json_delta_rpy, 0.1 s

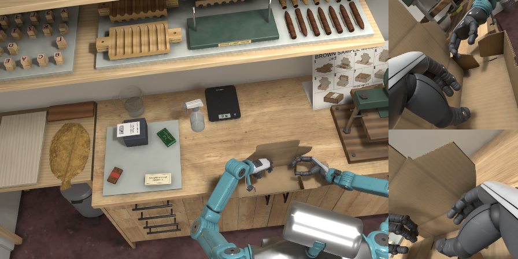R 498 -106 93, -4 99 -10, 99 2 -16, 38, tips 15 20 124, 21 73 125, 4 73 126. L 489 40 95, 5 -20 -98, -46 86 -20, 31, tips 15 -23 124, 21 -69 126, 4 -70 125. Base. Camera -240 290 1676, 54 2 -84, -8 -99 -8

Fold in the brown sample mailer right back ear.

{"right": {"grip": 0.40}, "left": {"position": {"x": -5.7, "y": -0.4, "z": 2.5}, "rotation": {"roll": -1.7, "pitch": 2.3, "yaw": 2.9}, "grip": 0.29}}
